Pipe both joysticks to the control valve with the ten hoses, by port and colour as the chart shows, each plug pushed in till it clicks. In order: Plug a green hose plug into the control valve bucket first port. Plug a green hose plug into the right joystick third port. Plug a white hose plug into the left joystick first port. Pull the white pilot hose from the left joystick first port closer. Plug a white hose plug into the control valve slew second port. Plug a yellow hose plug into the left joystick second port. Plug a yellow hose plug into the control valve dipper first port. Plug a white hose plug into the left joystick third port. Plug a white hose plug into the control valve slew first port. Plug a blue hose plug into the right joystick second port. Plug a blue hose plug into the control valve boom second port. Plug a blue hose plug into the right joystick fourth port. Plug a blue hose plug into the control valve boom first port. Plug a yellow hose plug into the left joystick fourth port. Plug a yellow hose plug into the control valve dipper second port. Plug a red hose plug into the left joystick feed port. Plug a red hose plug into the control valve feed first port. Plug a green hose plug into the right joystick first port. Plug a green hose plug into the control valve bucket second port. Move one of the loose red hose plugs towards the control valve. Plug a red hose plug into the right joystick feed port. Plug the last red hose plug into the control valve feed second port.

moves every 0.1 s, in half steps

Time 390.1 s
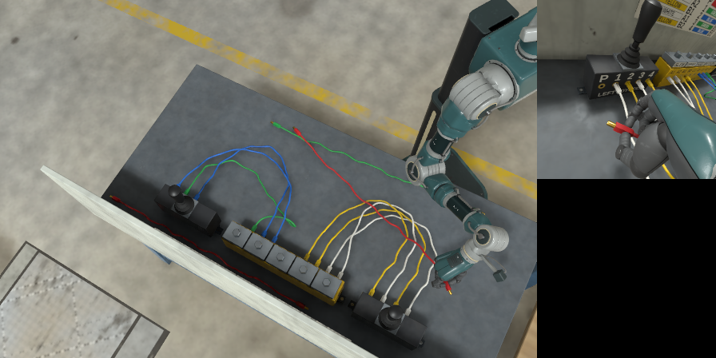C568 R598918328502597474403495477001t518536606i519558608m507545562r490543556l478542551e590904418

R479512487499528508500e535504480
R481512488498532510500e550504480
R481512488498534510500e548500473
R481512488500536511500e536496465
R481514488501536509500e528492460
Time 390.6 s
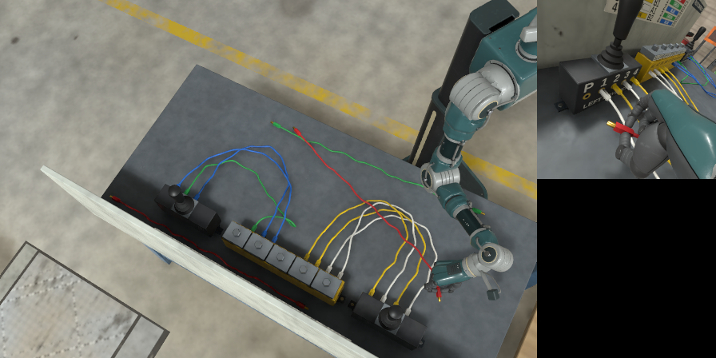C568 R592922324485596475401487506001t518536606i519558608m507545562r490543556l478542551e600904411

R482516486501536509500
R484516487501536509500
R487518486502534510500
R488518486502534510500t502521487i506477481
R488520486502534510500
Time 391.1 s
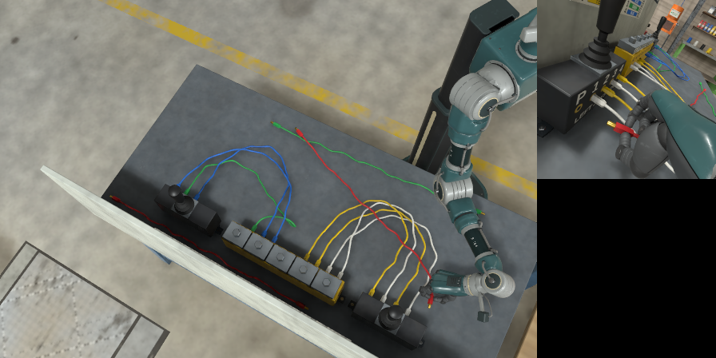C568 R588927320471594484410478537001t518535606i518558608m507545562r490543556l478542551e608900400

R491520490503530508500
R493518491502524505500
R495510496501514503500
hold
hold
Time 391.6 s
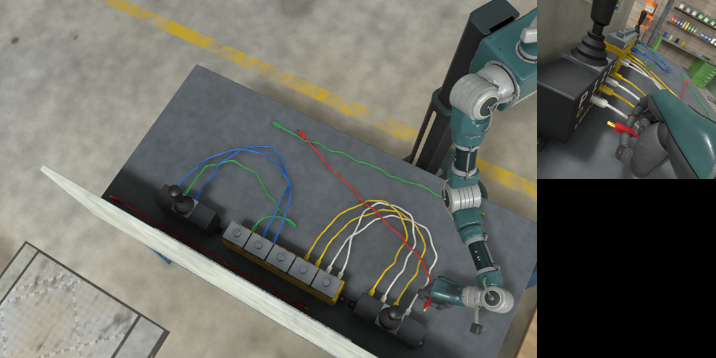C568 R586931318465593491417474549001t518535606i518558608m507545562r490543556l478542551e612896392

hold
R495502491498500499500
R487506479
R481506473
R480504470e511480470
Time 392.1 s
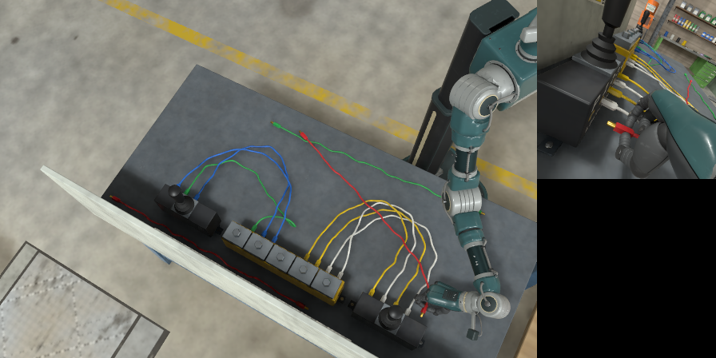C568 R583932313466593490417475549001t518535606i518558608m507545562r490543556l478542551e612894389

R483502473e512482472
R489500480e504484476
R490498487
R491496490
R495496491
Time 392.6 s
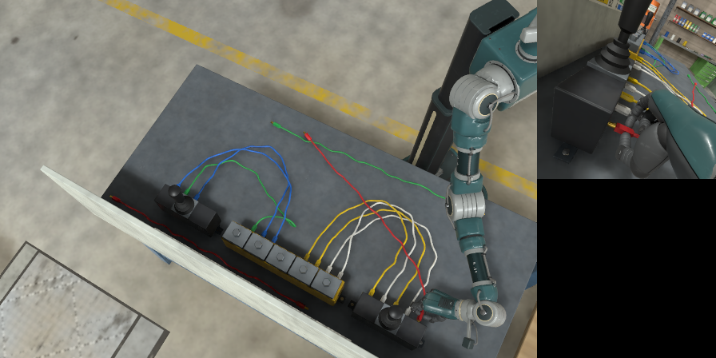C568 R580933308466594490417475549001t518535606i518558608m507545562r490543556l478542551e613891384

R495496491497500501500
R495498491
hold
hold
hold
hold
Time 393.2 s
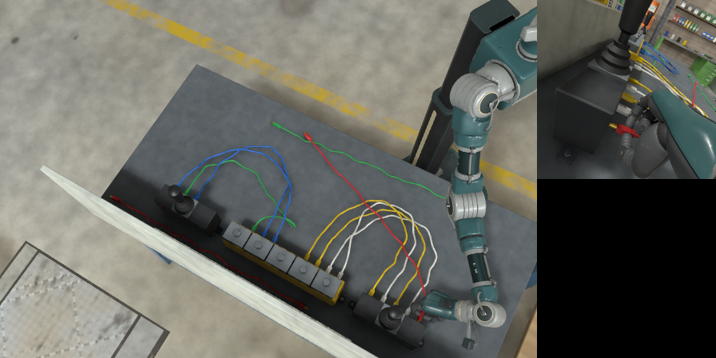C568 R580933308465593489417475550001t516536606i518558608m507545562r490543556l478542551e613890383

R499498502
R503498508
R509498515
R511498520
R510496517
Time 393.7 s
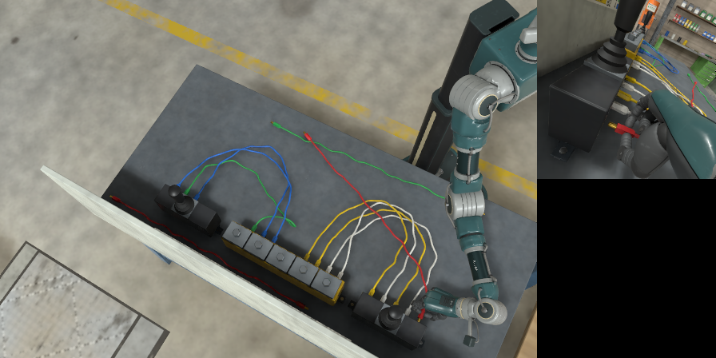C568 R581933310466593489417475550001t516535606i518558608m507545562r490543556l478542551e613892385

hold
hold
R499500502
hold
hold
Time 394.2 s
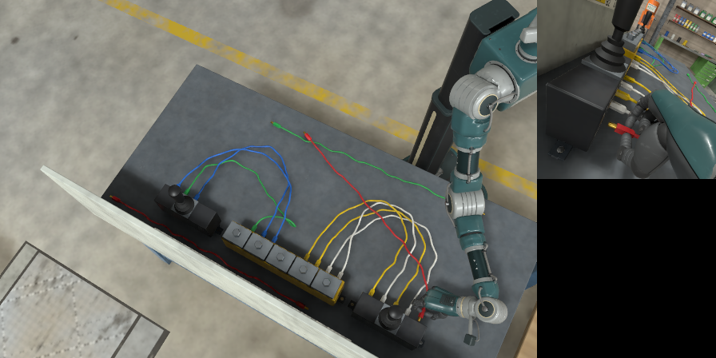C568 R582933310466593489417475550001t516535606i518558608m507545562r490543556l478542551e613892386

hold
hold
hold
R494496498500502500500
R490494492
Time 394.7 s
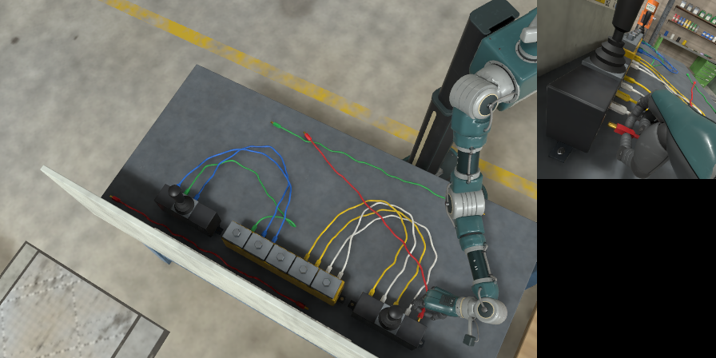C568 R581932310465593490417475550001t517535606i518557607m507545562r490543556l478542551e613892385

R491494490500502500500
R493496491
R495498491
R494498493
R493498495
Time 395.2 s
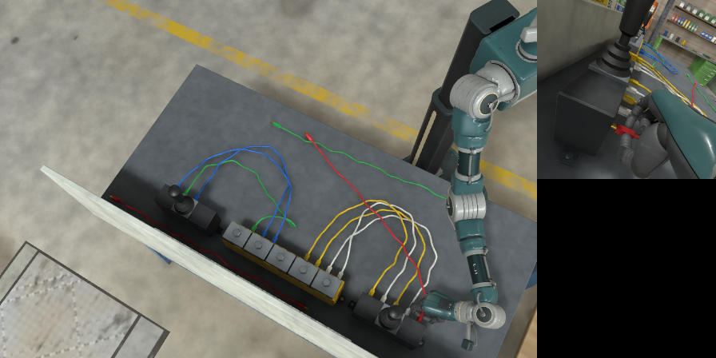C568 R580932307465593490417475550001t516535606i518557607m507545562r490543556l478542551e613890382

hold
hold
R495498496500506500500t505522487
R493498491498512499500
R491496485498516499500
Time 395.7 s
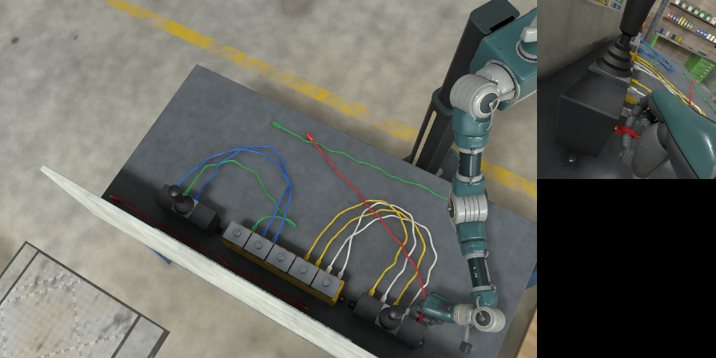C568 R579932306465593492420475555001t516535606i518557607m507545562r490543556l478542551e613888380

R490496487500516500500
R489496485500514500500
R489496485500512500500
R489494485501510498500t507523484i505479484
R490492487502508496500
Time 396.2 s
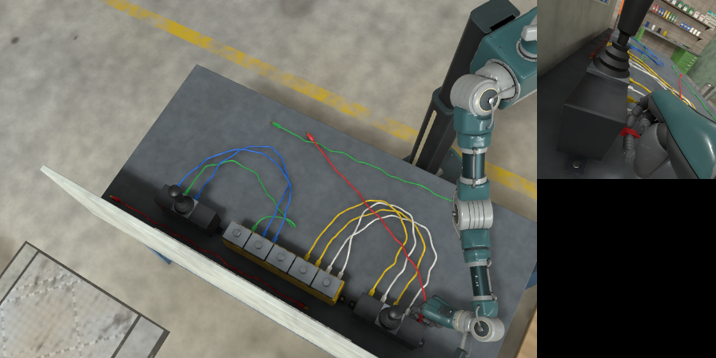C568 R579932305465594497426474563001t512536606i518558608m507545562r490543556l478542551e614880372

hold
R490494492500502500500
R492494492
hold
hold
hold
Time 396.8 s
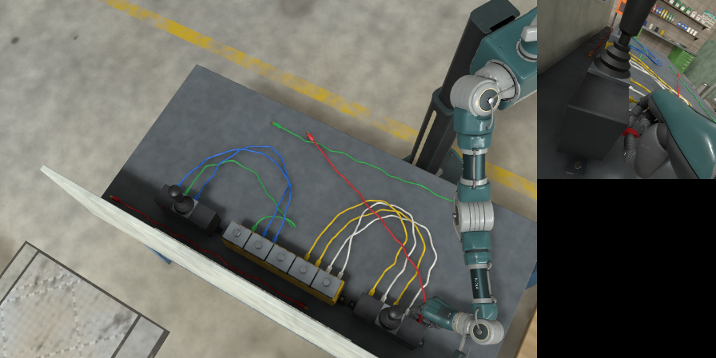C568 R579932305466594499427474564000t511537605i518558608m507545562r490543556l478542551e614878370

R492494492497502501500
R493494491497504501500
hold
R493496495498502499500
R496494498
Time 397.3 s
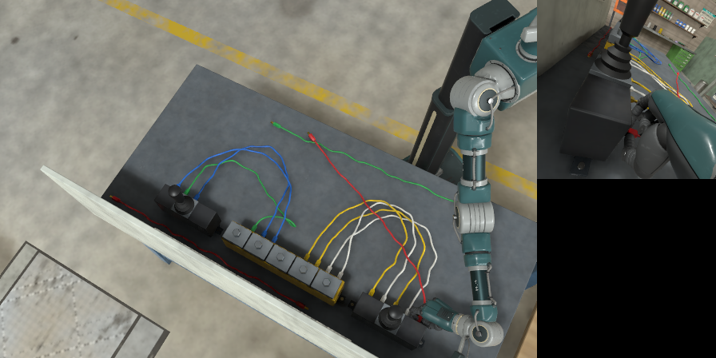C568 R579932304466594499429475565000t511537605i518558609m507545562r490543556l478542551e614877369

hold
hold
R497496503497490501500t505511494i503487493
R499498508497478503500t500499500i500499500
R499498513497472503500i498501500
R501498513499474502500t499498500i494503500
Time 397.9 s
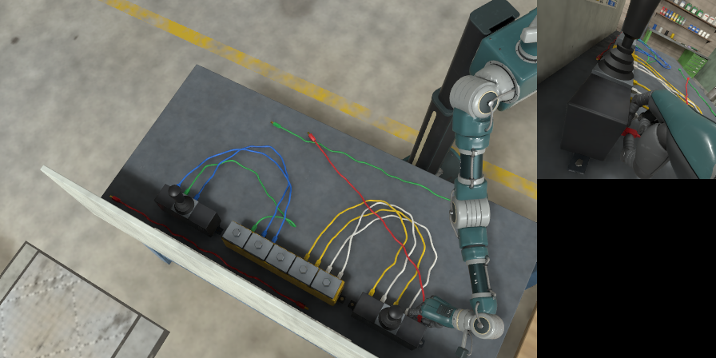C568 R578932304465594492421475557002t512535606i521558609m507545562r490543556l478542551e613885377

R503502514499484502500t499498500i498503500
R502502512t499497500i499503500
R502500510t501492500i498507499m500499504r500500503l500499503
R505498509t504491501m500499506r500499504
R506488511t505494501i499504499r500498507l501498506
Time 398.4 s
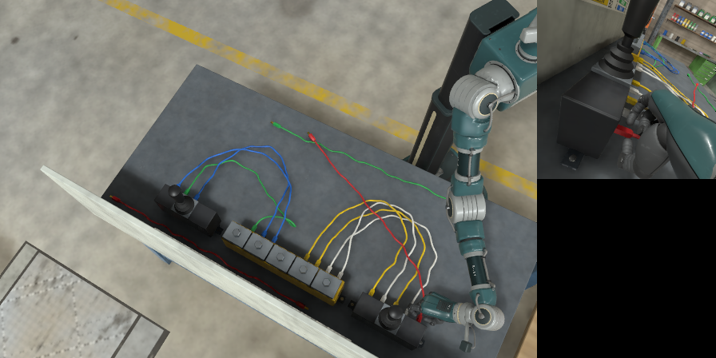C568 R579932306465593490418475551013t513527606i517566608m507544566r490542558l478541553e613889381

R509476515t504499501m500500506l500499503e511506509
R508462527t502502500m500500506r500500504l500500503e517512520
R505450539m500499505r500500502l500500502e512518529
R492450560499508497500r500500502e498524536
R481460577497516497500e501526539
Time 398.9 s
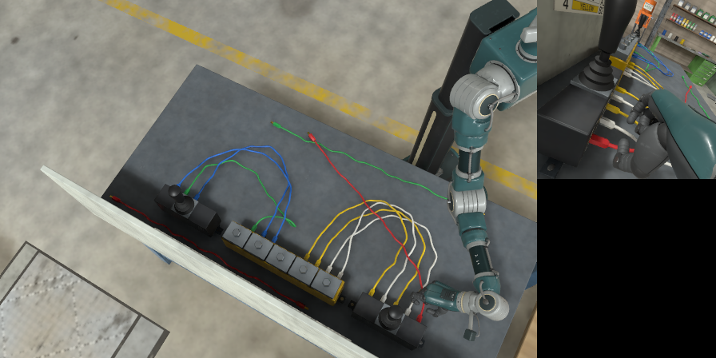C568 R580922314466594490418476553013t517527606i517567608m507543574r490541564l478540558e615894389

R471476585497524497500r500500502l501500501e520524541
R465488589498528495500e533518536
R462494590496532494500e534512532
R462496590495532496500l500499501e531508530
R462496590495532496500e526508526
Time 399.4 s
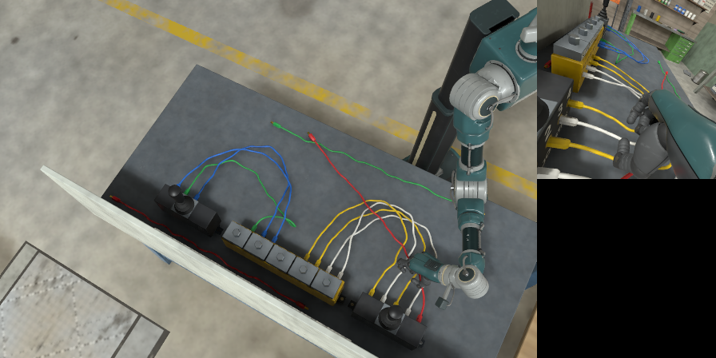C568 R571918335469595494431482570013t517527606i517567608m507543574r490541566l479540559e622899400

R460496590495530496500e523506523
R460496590495530496500e518504519
R462494590495532496500e515504515
R462494590494532498500e510504513
R462494586494530498500e505502509
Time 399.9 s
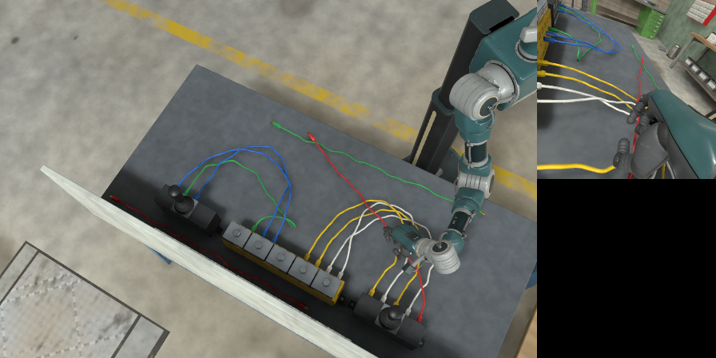C568 R559917360472596497455489589013t517527606i517567608m507543574r490541566l478539560e627900405

R466496575494526498500e502500505
R476498557496522498500e499500502
R488498534e498500499
R496498514500504500500
R501498503
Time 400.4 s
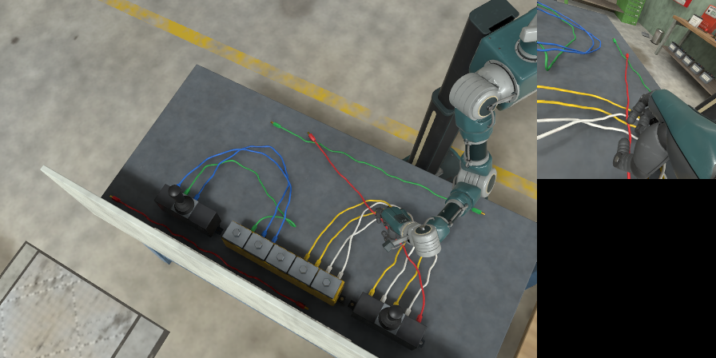C568 R554917373474596499469493595013t517527606i517567608m507543574r490541566l478539560e627901407

hold
hold
hold
B500498495
B501491482
B502483464
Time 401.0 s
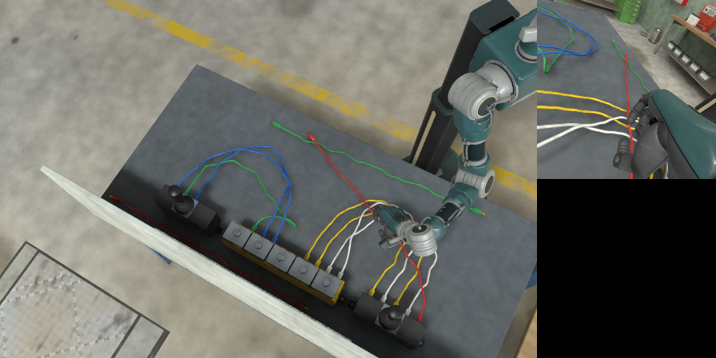C568 R549916374473596500472493596013t517527606i517567608m507543574r490541566l478539560e625901406

B502475448
B502470438
B503469437
B503473443
B502479455
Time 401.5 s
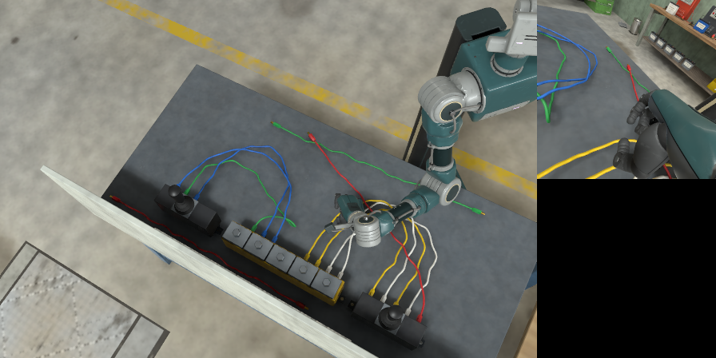C568 R518917387474596505493493599013t517527606i517567608m507543574r490541566l478539560e600901402

B501488472
hold
hold
hold
hold
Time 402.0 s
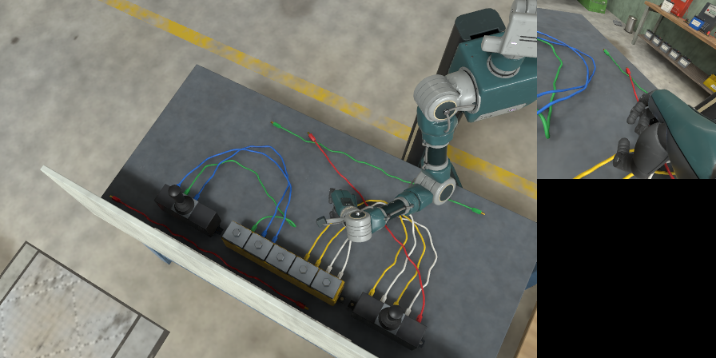C568 R515916390474596506496493600013t517527606i517567608m507543574r490541566l478539560e595901402

hold
hold
hold
hold
R501500518500508500500
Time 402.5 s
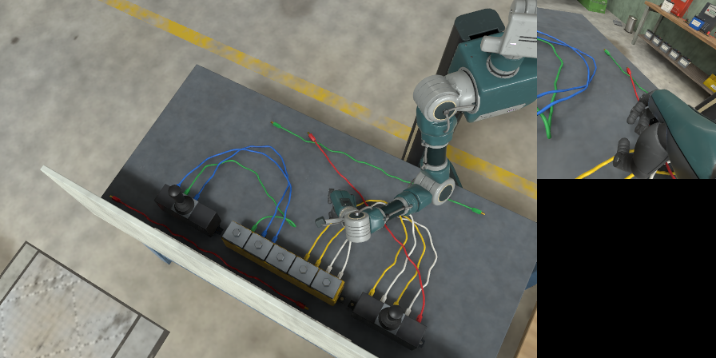C568 R514917389474596506496493600013t517527606i517567608m507543574r490541566l478539560e594901402

R498502536498518499500e499498493
R496502555497524501500e499496491
R496502570497528501500e498498495
R497504585497530501500e490502502
R494506591497532501500e484504506
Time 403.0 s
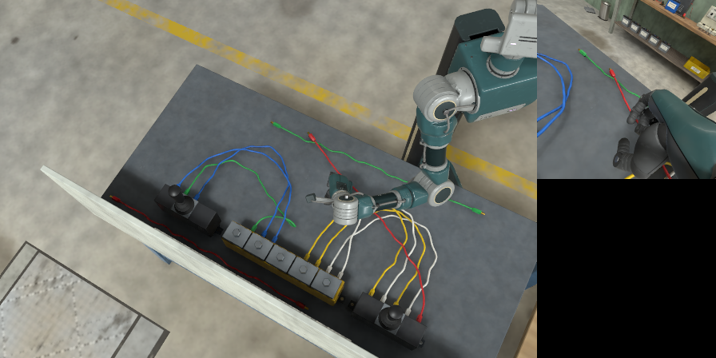C568 R513918407476597510520495598013t517527606i517567608m507543574r490541566l478539560e594900401

R495504594498530499500e481504503
R495504595498530499500e484494480
R495504595499530502500e482482455
R495504594499532502500e472474443
R496506592499532502500e458470441
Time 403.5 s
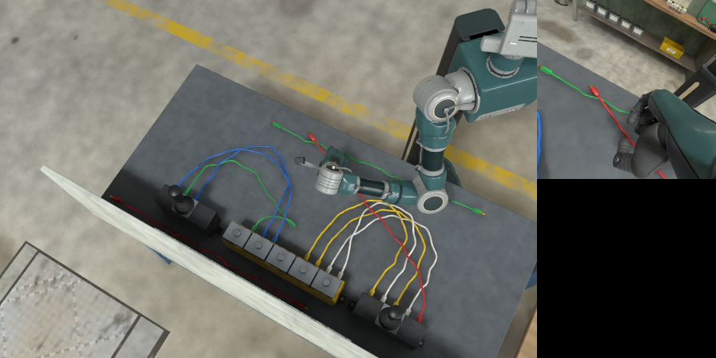C568 R511919432479597515547497588013t517527606i517567608m507543574r490541566l478539560e589898394

R495506594499532502500e442466443
R495506594500530500500e427464447
R493508593500530500500e415464460
R495526585499530502500e420482490
R496544572499530502500e436500518
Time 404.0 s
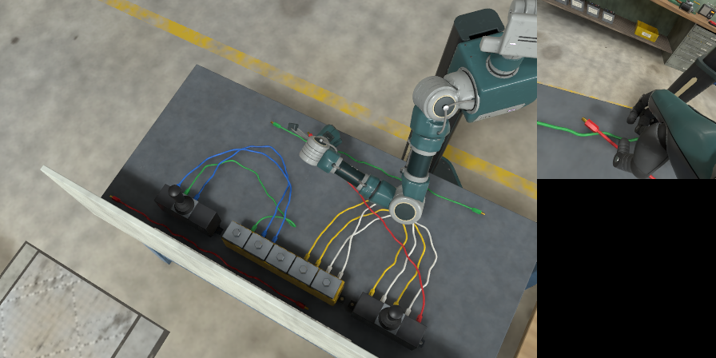C568 R509924455483597519570499572013t517527606i517567608m507543574r490541566l478539560e571890384

R497558549499530502500
R497562527499530502500
R500552511499526502500
R501534503499520502500
R500516500499512502500
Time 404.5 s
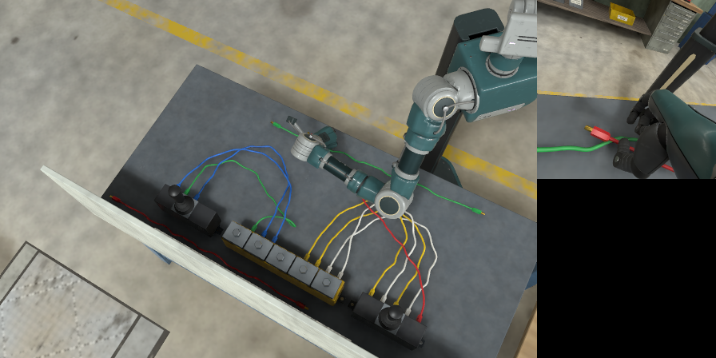C568 R508937460486597522584500554013t517527606i517567608m507543574r490541566l478539560e562891388

R500504500
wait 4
R503500499
hold
hold
R502500501
hold
R501500503
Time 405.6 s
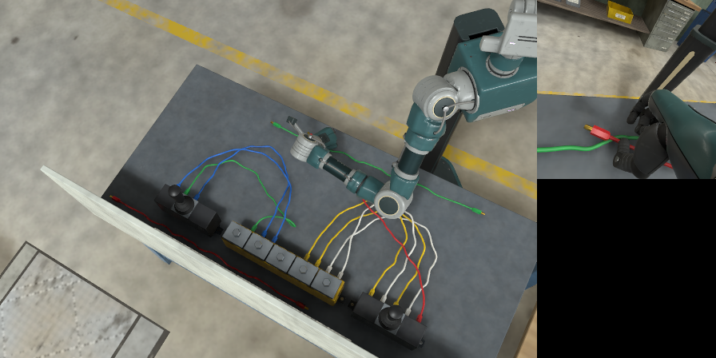C568 R508937460486597522585500553013t517527606i517567608m507543574r490541566l478539560e562890388

R493502510
R485504520499498502500
R482508523498498504500
R482510523498498504500
R485516520498498504500
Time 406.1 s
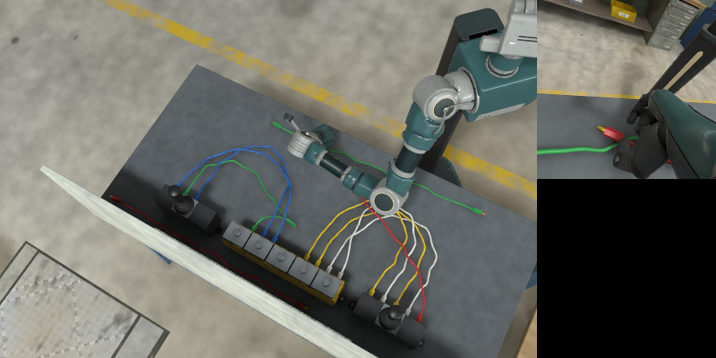C568 R504939464484597521584502554013t517527606i517567608m507543574r490541566l478539560e558891391

R489520517497496503500
R493524510497496503500
R498522506
R501514503
hold
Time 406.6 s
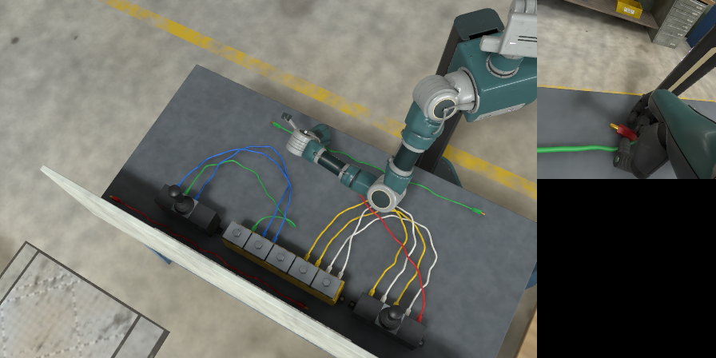C568 R502944466482597519583505556012t517528605i517567608m507543574r490541566l478539560e557892394

R502506501500500500500
hold
R504504502t500502502i500497500
Rt501504501i501495500
R504502502i501495500
R504504502502500496500t500499501i500495500
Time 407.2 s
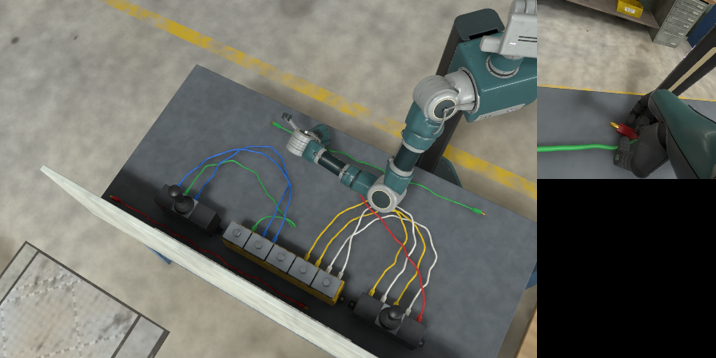C568 R502943466481596519583505556008t518530606i518562608m507543574r490541566l478539560e557892394

R504504502504500495500i500495500
Ri501495500
Ri501495500
R502504501i501495500
Ri500495500
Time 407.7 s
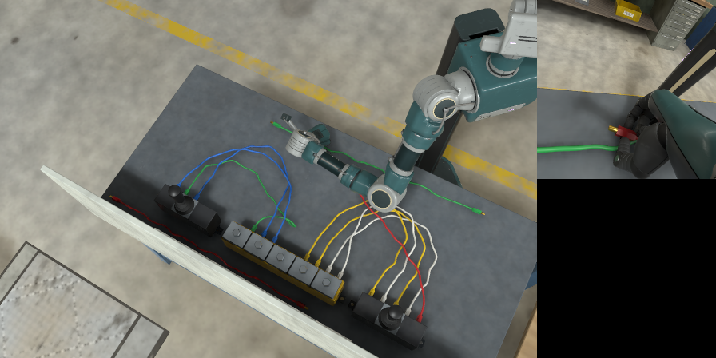C568 R502943467483596520583503556006t517528606i519555608m507543574r490541566l478539560e557893394

Rt500502500i500498499r500500499
Rt501512496i502490493m500500498r500500498l501501498
Rt502521491i504483486m500500497r500500497
Rt503525487i505479483m500500497r500500497l501500497
Ri505477483m500500497r500500497l500500497
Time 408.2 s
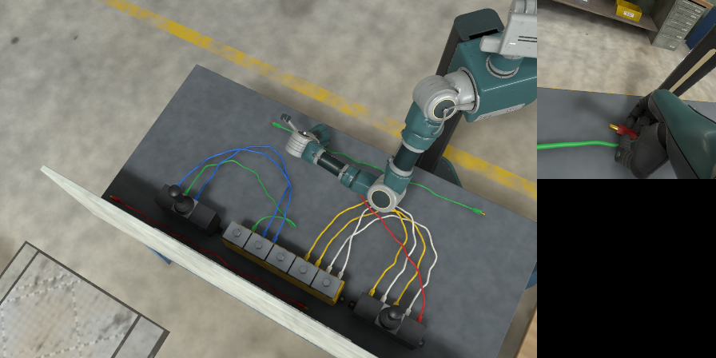C568 R502943466483596520583503556001t518533606i519554608m507543571r490541563l479539557e557892394

Rt503523485m500500497r500500497
Rt503524485i506476481m500500497r500500497l500500498
Rm500500497r500500497l501501498
R502500501500500500500
Rt503524484i506475480m500500497r500501497l500501498
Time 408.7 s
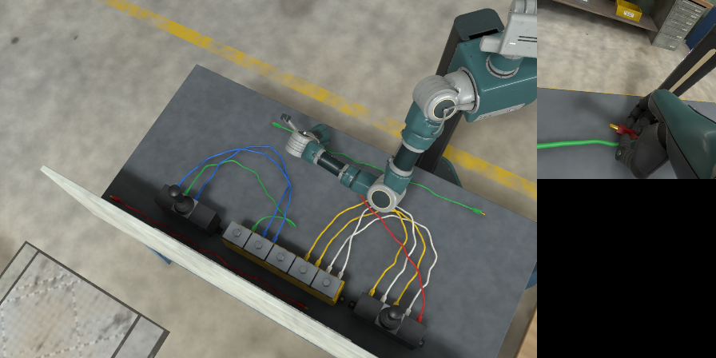C568 R502943466483596520583503556000t518534607i519555609m507543566r490541559l479540553e557892394

hold
hold
R502500501m500501498r500501498l500501498
hold
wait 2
Rt503524485i506475481m500501500r499501500
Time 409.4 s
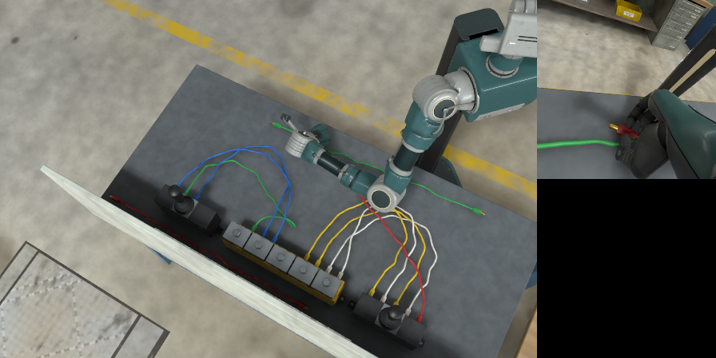C568 R502943466483596520583503556001t518534607i519555609m507544563r490542556l478542551e557892394

Rt503522487i505478483m500500501r499501501l500500501
Rt501512494i502490492m500499505r500499502l501499503
Rt501500500i500504498m499499509r500498505l501498507
Rt500496500i498508499m499501508r500498508l500498505
Ri496508499m500500506r500499507l500499503
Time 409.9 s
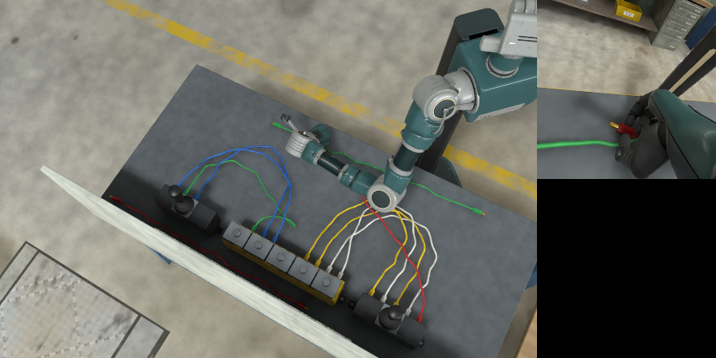C568 R502943466483596520583503556005t518532606i519561608m506544572r490540563l478540557e557892394

Rt500495500i498506499l500500502
Ri499502500r500500502
Rl500500502
R502500501i500499500
R504504502i500499500
R506504502499500497500l501500501
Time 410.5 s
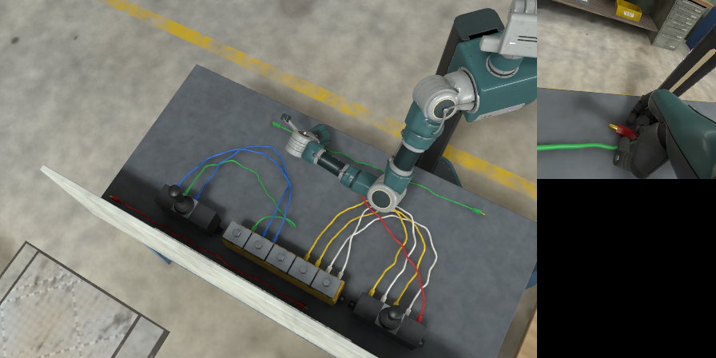C568 R502943467483596520583503556010t518529606i518564608m507544574r490540566l478539559e557892394

R504504502t500500501
hold
Rt499501501
Rt499500501
Rt500505500i501495500
hold
R504506502t500500501i501495500
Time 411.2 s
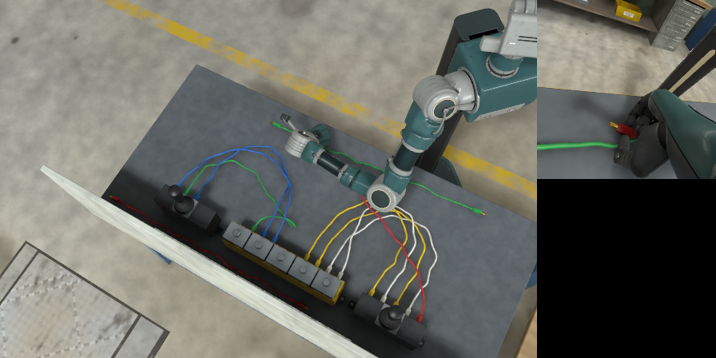C568 R502943466483597520583503556006t518531606i518560608m507544574r490540566l479539560e557892394

Rt499498500i500495500
Ri500495500
R504504502500500500500i500495500
Rt500505499i501495497r500500499l500500499
R503504499t502516494i503487491m500500497r500500497l500500498
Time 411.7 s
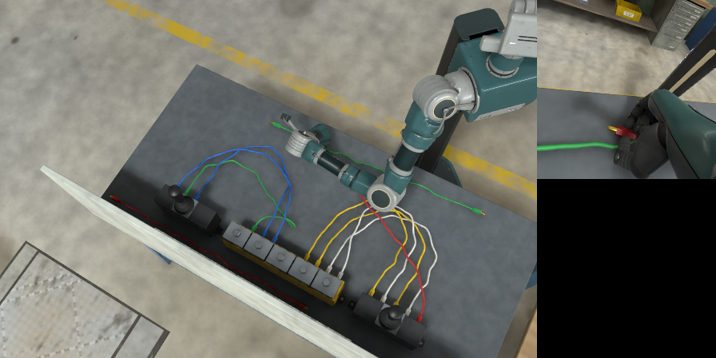C568 R502943467483597520583503556003t518531605i519555608m507543574r490540566l479539559e557893394

Rt503524488i505481484l500500497
Rt502525486i505478483m500500497r500500497
Rt502524486m500500497r500500497l501501498
Rm500500497r500500497l501501498
Rt502524485i505477482m500500497r500500497l501501498
